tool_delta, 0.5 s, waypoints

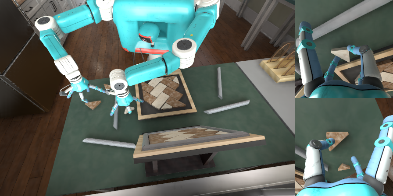R -363 567 444, -1 100 0, -16 0 99, 62, tips 0 -37 123, 96 0 108, 0 37 123, -96 0 108. L -136 598 374, 0 100 0, -44 0 90, 30, tips 0 21 123, 89 0 115, 0 -23 124, -87 0 116. Base. Camera 629, -4 81 59, 100 5 0

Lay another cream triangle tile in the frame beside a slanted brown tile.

R500500500500500500501t500499500i500500500m500500500r501500501 L458486471496501482485t500494498i494500504m500510496r498500499
